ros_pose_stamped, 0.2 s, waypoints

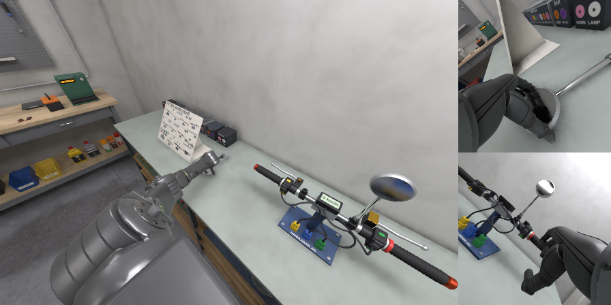R 390 -211 159, 62 16 -77, 74 19 64, 31, tips 12 9 91, 13 69 91, 5 36 62, -8 34 55, -18 32 50. L 499 598 14, 17 0 -98, -2 -100 0, 81, tips 13 11 103, 18 -87 105, 3 -84 105, -10 -82 102, -23 -75 92. Base. Head 43 40. Camera 114 59 692, 56 53 -64, 69 -73 0
right_pose: {position: {x: 0.3904, y: -0.2108, z: 0.1593}, orientation: {x: 0.575, y: 0.744, z: 0.270, w: 0.206}}
right_gripper: {position: 0.0315}
right_thumb: {thumb_x: 0.0124, thumb_y: 0.0088, thumb_z: 0.0913}
right_index: {index_x: 0.0127, index_y: 0.0694, index_z: 0.0913}
right_middle: {middle_x: 0.0051, middle_y: 0.0364, middle_z: 0.0619}
right_ring: {ring_x: -0.0084, ring_y: 0.0339, ring_z: 0.0554}
right_little: {little_x: -0.0181, little_y: 0.0324, little_z: 0.0499}
left_pose: {position: {x: 0.4987, y: 0.5980, z: 0.0137}, orientation: {x: -0.996, y: 0.008, z: -0.087, w: 0.000}}
left_gripper: {position: 0.0806}
left_thumb: {thumb_x: 0.0127, thumb_y: 0.0109, thumb_z: 0.1031}
left_index: {index_x: 0.0176, index_y: -0.0866, index_z: 0.1051}
left_middle: {middle_x: 0.0034, middle_y: -0.0840, middle_z: 0.1050}
left_ring: {ring_x: -0.0102, ring_y: -0.0819, ring_z: 0.1020}
left_little: {little_x: -0.0227, little_y: -0.0753, little_z: 0.0915}
base: {forward: 0.0000, left: 0.0000, turn_left: 0.000}
head: {pan: 0.758, tilt: 0.695}

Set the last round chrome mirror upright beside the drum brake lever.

right_pose: {position: {x: 0.3905, y: -0.2111, z: 0.1598}, orientation: {x: 0.575, y: 0.744, z: 0.270, w: 0.206}}
right_gripper: {position: 0.0314}
right_thumb: {thumb_x: 0.0125, thumb_y: 0.0088, thumb_z: 0.0913}
right_index: {index_x: 0.0127, index_y: 0.0696, index_z: 0.0914}
right_little: {little_x: -0.0177, little_y: 0.0325, little_z: 0.0494}
left_pose: {position: {x: 0.4991, y: 0.5976, z: 0.0135}, orientation: {x: -0.996, y: 0.012, z: -0.089, w: 0.000}}
left_gripper: {position: 0.0640}
left_thumb: {thumb_x: 0.0133, thumb_y: -0.0204, thumb_z: 0.1067}
left_index: {index_x: 0.0171, index_y: -0.0704, index_z: 0.1083}
left_middle: {middle_x: 0.0034, middle_y: -0.0753, middle_z: 0.1059}
left_ring: {ring_x: -0.0102, ring_y: -0.0801, ring_z: 0.1020}
left_little: {little_x: -0.0236, little_y: -0.0801, little_z: 0.0899}
base: {forward: 0.0000, left: 0.0004, turn_left: 0.000}
